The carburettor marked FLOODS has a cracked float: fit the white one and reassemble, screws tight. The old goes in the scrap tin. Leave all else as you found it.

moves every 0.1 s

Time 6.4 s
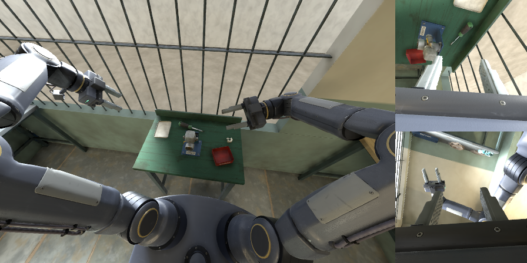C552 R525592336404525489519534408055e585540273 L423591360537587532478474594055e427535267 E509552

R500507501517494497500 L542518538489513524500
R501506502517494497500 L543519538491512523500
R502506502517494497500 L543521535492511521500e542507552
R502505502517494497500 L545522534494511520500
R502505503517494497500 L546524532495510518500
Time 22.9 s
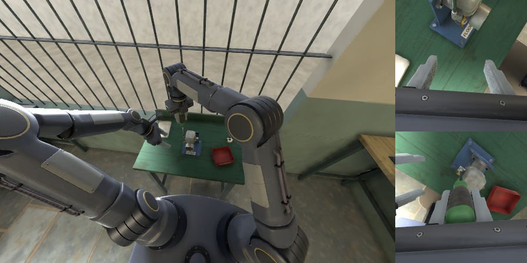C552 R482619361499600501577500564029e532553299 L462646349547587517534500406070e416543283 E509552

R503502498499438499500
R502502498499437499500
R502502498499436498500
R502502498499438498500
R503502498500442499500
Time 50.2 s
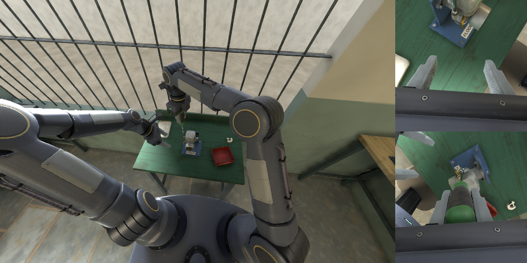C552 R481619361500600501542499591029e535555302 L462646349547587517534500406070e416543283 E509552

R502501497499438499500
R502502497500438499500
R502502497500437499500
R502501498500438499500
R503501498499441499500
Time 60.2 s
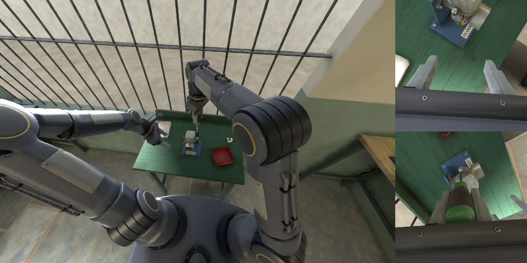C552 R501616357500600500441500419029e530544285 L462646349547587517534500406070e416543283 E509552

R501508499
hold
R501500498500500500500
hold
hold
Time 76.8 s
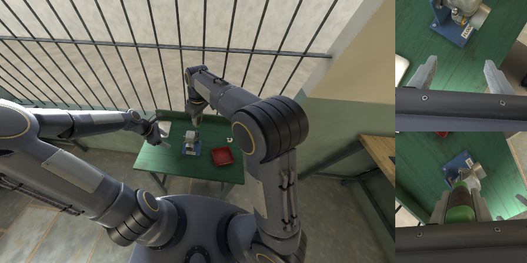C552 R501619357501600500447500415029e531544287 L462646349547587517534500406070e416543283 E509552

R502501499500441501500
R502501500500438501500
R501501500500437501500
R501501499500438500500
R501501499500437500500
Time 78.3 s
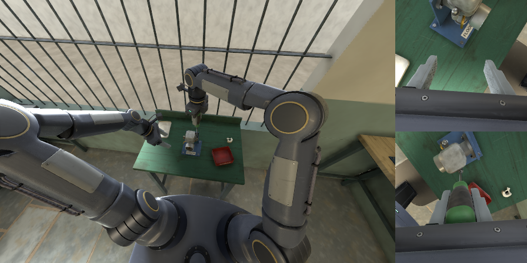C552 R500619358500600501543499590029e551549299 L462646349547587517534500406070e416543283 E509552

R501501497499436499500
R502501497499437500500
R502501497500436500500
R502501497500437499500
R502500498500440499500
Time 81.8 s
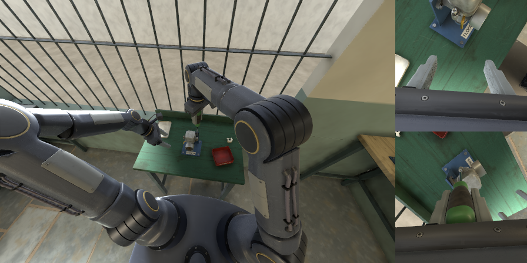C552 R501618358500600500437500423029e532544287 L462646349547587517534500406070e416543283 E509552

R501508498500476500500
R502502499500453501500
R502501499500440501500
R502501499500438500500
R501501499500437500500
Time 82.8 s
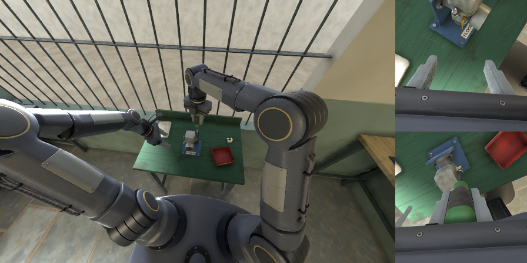C552 R501619358500600501592500461029e544545294 L462646349547587517534500406070e416543283 E509552

R501501499499438500500
R501501498499437500500
R500501498500436500500
R500501498500437499500
R500501498499437499500
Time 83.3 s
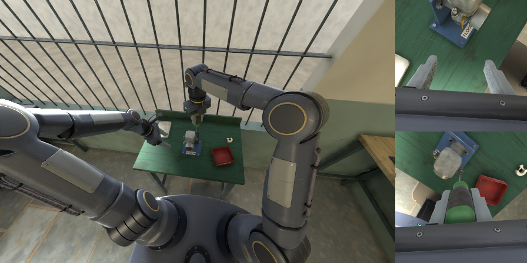C552 R500619358500600501577500564029e550548298 L462646349547587517534500406070e416543283 E509552

R501501498499437499500
R502501498499438500500
R502501498500437500500
R501501498500436499500
R501501498500437499500
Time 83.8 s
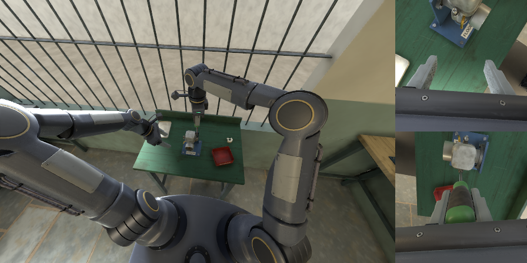C552 R500619358499600500477500597029e555551302 L462646349547587517534500406070e416543283 E509552

R502501498500438499500
R502500498500442500500
R502496498500462500500
R502492499500488499500
R501492499500522499500
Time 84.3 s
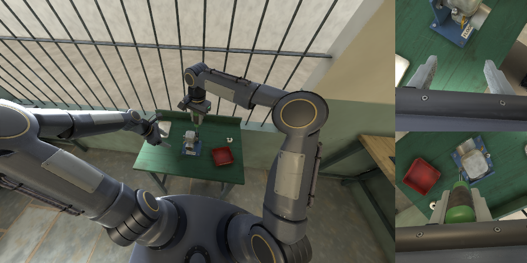C552 R500618358500600500417500555029e558554305 L461646349547587517534500406070e416543283 E509552

R500495499500546500500
R501498499501558500500
R502499500501562500500e493495494
R501499499500561500500
R501499499500562500500
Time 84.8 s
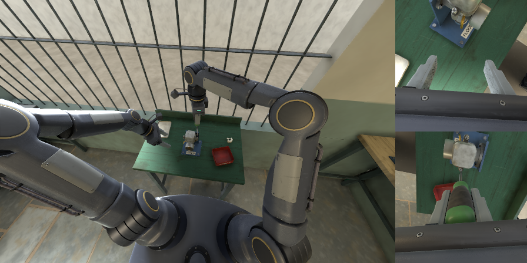C552 R500617358500600500497500600029e554550301 L461646349547587517534500406070e416543283 E509552

R501498499500563500500
R502499499500563500500
R502499500500561500500
R502499499500563500500
R502499499500562500500
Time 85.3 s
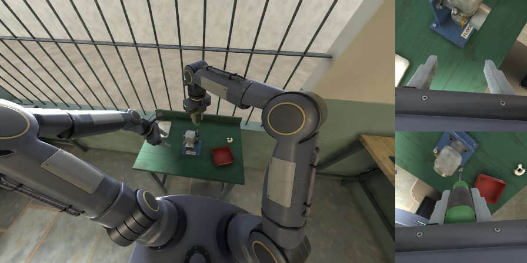C552 R501617358500600500588500547029e549547297 L462646349547587517534500406070e416543283 E509552

R502499498500561500500
R502499498501562500500
R501499498501563500500
R501499498500563500500
R501500498500561500500
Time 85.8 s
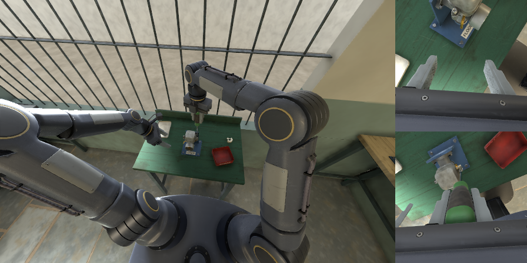C552 R501617358500600500582500443029e543545293 L462646349547587517534500406070e416543283 E509552

R501499498500561500500
R501499497500561500500
R501499498500562500500
R500500498500563500500
R500499499500562500500
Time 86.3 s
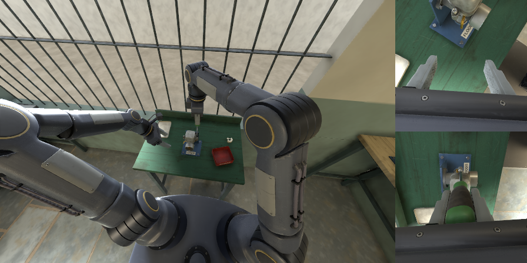C552 R501617358500600500487500401029e536544289 L462646349547587517534500406070e416543283 E509552

R500499498501557500500
R501499498501537500500
R501499498500516500500
hold
R501499499500500500500
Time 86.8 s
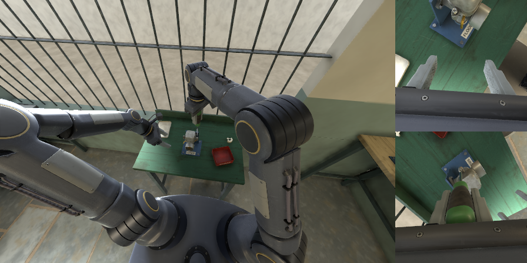C552 R501617357500600500437500422029e532544287 L462646349547587517534500406070e416543283 E509552

hold
R501500499
R501504499
R501508499500496500500
R501506499500476500500
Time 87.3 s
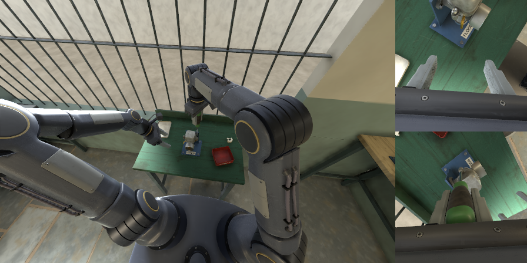C552 R501619357500600500438500421029e532544287 L462646349547587517534500406070e416543283 E509552

R501502499500454500500
R502501499500440501500
R502501500500437501500
R501501500500437500500
R500501499500438500500
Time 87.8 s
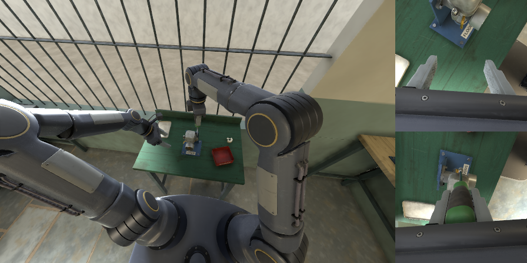C552 R501619358500600500528500404029e538544290 L462646349547587517534500406070e416543283 E509552

R501501499500437500500
R501501499499437501500
R501501499499437500500
R501501499499437500500
R501501498499437500500
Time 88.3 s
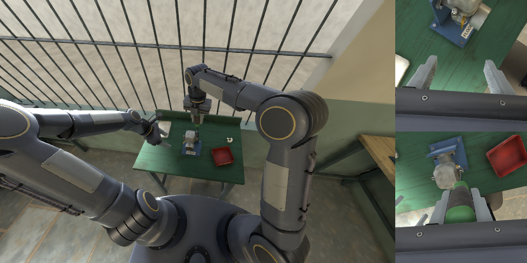C552 R501619358500600501598500482029e545546294 L462646349547587517534500406070e416543283 E509552

R501501498499437500500
R500501498500438500500
R501501498500438499500
R501501498499438499500
R501501498499436499500
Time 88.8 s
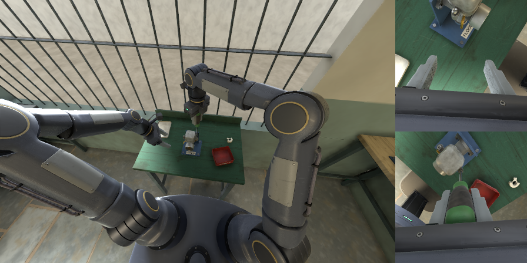C552 R500619358500600501561500580029e551548299 L462646349547587517534500406070e416543283 E509552

R501501498499438499500
R501501498500437499500
R502501498500437499500e512510512
R502501498500436499500
R502501498500436500500
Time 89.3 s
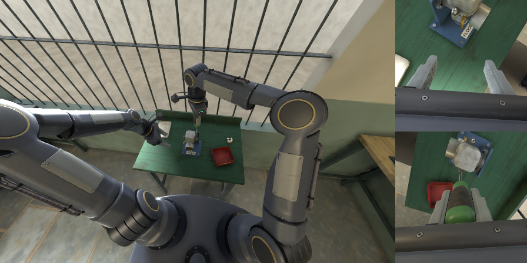C552 R500619358500600500456500590029e557552304 L462646349547587517534500406070e416543283 E509552

R502500498500442500500
R502496499500461499500
R502492499500487499500
R502492499500521499500
R500495499501547500500
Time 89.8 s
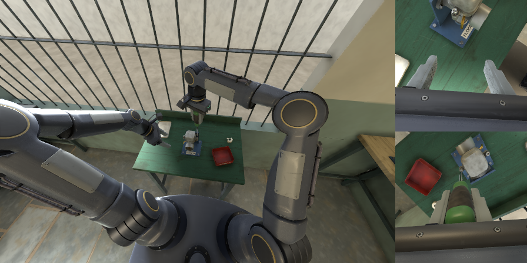C552 R500617358500600500423501563029e558554305 L461646349547587517534500406070e416543283 E509552

R500498499501560500500
R501498499500561500500
R502499500500562500500
R501499500500561500500
R501499499500562500500
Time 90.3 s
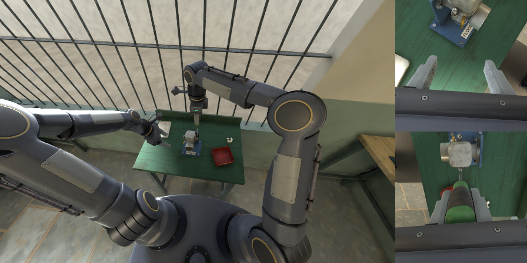C552 R500617358500600500519500598029e553550301 L461646349547587517534500406070e416543283 E509552

R502499499500563500500
R502499499500563500500
R502499499501563500500
R502499498501562500500
R502499498500563500500
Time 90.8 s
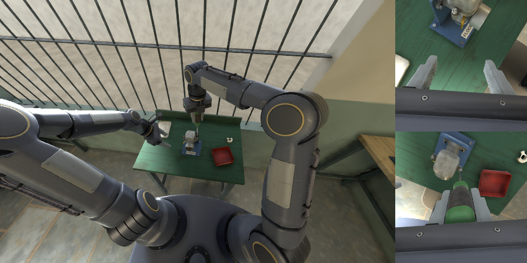C552 R501617358500600500596500528029e548547296 L462646349547587517534500406070e416543283 E509552

R501499498500563501500
R501499498500561500500
R501499498500562500500
R501499498500562500500
R501499498500562500500
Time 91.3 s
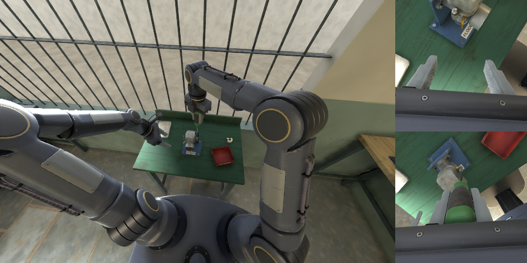C552 R501617358500600500568500427029e542545292 L462646349547587517534500406070e416543283 E509552

R501499498500562500500e490499494
R501500498500563500500
R501500498500561500500
R500499498500562500500
R500498499500557500500
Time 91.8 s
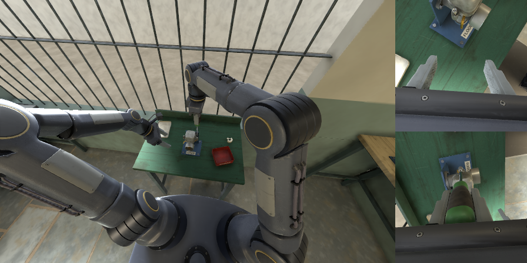C552 R501617357500600500466500406029e535544288 L462646349547587517534500406070e416543283 E509552

R500499499501538500500
R501499499501516500500
R501499499500503500500
hold
hold
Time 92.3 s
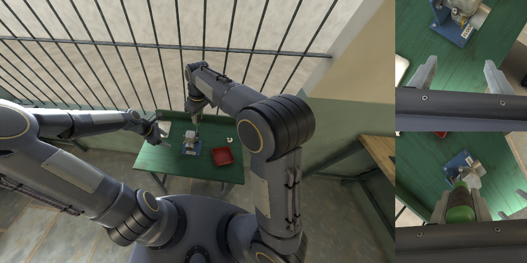C552 R501616358500600500437500423029e533544287 L462646349547587517534500406070e416543283 E509552

R501504498
R501509498500496500500
R501508499500476500500
R501502499500453500500
R502501499500440500500
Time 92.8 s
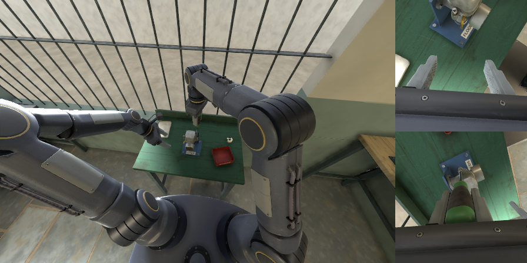C552 R501619358501600500464500407029e535544289 L462646349547587517534500406070e416543283 E509552

R502501499500437501500
R502501499500436501500
R501501499500436500500
R501501499500436500500
R501501500499437500500
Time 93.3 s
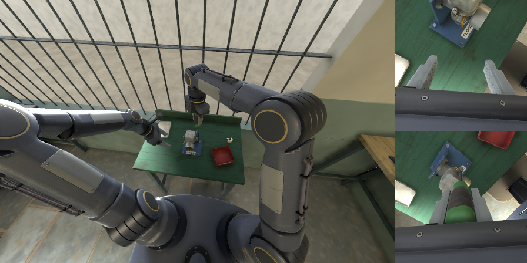C552 R501619358501600501567500426029e542545292 L462646349547587517534500406070e416543283 E509552

R501501500499436500500
R501501499499438500500
R501501498500437500500
R501501498499437500500
R501501499499436500500
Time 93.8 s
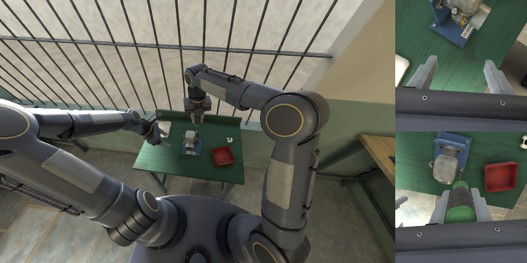C552 R501619358500600501596499528029e548547296 L462646349547587517534500406070e416543283 E509552

R501501499499437500500
R501501498499437500500
R501501498500436500500
R501501498500436500500
R501501498500438499500
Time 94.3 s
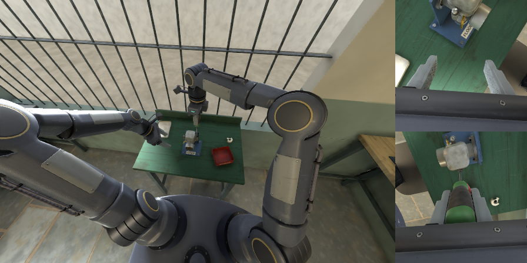C552 R500619358499600501518499598029e554550301 L462646349547587517534500406070e416543283 E509552

R501501498500438499500
R501501498500436499500
R502500498500437500500
R502500498500437500500e511511512
R502500498500437500500
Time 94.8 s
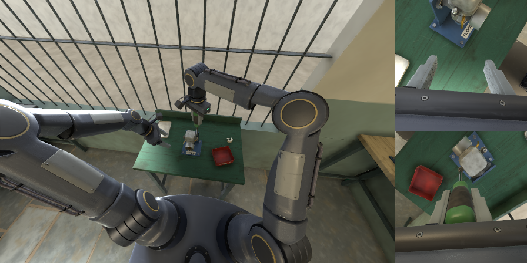C552 R500619358500600500420499561029e559554305 L462646349547587517534500406070e416543283 E509552

R502500498500436500500
R502499498500437500500
R501499499500441500500
R501498499500463500500
R501497499
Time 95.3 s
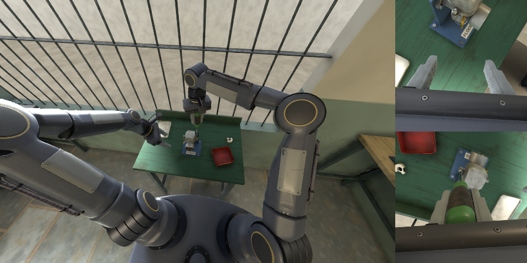C552 R500619358500600500406500467029e562559309 L461646349547587517534500406070e416543283 E509552

R501496498
R501495498
R501495499
R501495499
hold
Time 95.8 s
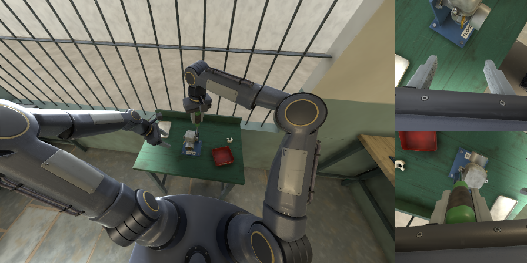C552 R500617358500600500406500465029e562558309 L461646349547587517534500406070e416543283 E509552

hold
hold
R509485496501506500500
R520474492502513501500
R537478486503524503500
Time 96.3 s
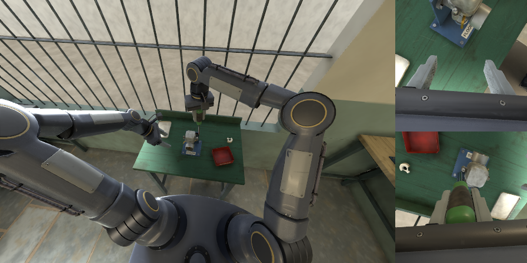C552 R504612356499600501404500473029e565555305 L462646349547587517534500406070e416543282 E509552

R551493482503534504500
R559501479503539505500
R560502478503541505500 L502499499500499501500
R559501477503540506500 L507497501499493502500
R558501477502540507500 L513496503498486503500
